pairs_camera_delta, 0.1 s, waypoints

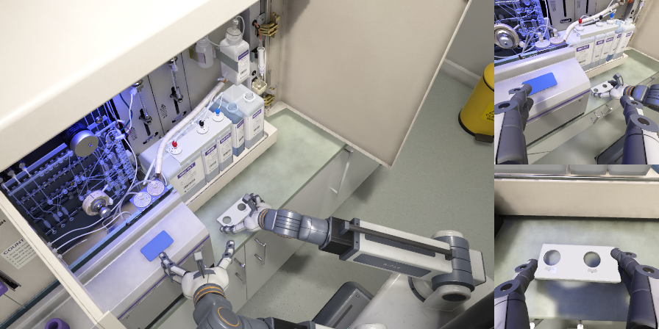R -24 148 1328, -51 -1 86, 65 -66 38, 112, tips 0 -67 147, 12 59 148, -12 67 147. L -108 196 970, -24 -35 90, 96 -20 17, 126, tips 0 75 145, 12 -74 147, -12 -74 147. Camera 1208, -1 -56 -83

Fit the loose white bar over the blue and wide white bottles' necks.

R: position x=+0 y=-5 z=-5 grip=-18 thumb thumb_x=+0 thumb_y=+13 thumb_z=+2 index index_x=+0 index_y=-7 index_z=+0 middle middle_x=+0 middle_y=-14 middle_z=+2 | L: position x=+0 y=+0 z=+0
